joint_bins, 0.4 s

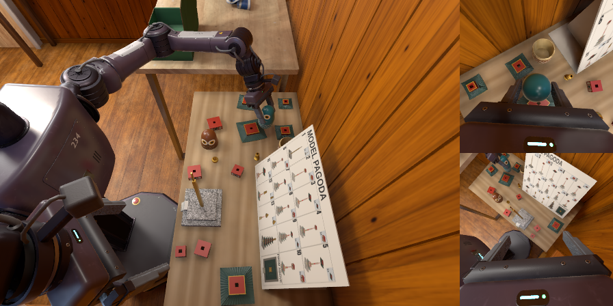R joints 16 140 29 113 -50 67 -61, 382 -183 467, 30 35 -89, 73 -68 -2, 110. L joints 80 65 -71 82 -71 3 -107, 612 361 128, 41 -26 -87, -54 -84 0, 60. Torso joints 614. Base. Camera 528 -244 819, -5 52 -85, 100 8 -1

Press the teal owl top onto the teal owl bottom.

128 128 128 128 128 128 128 255 134 107 125 105 124 132 111 102 128 128 128 128
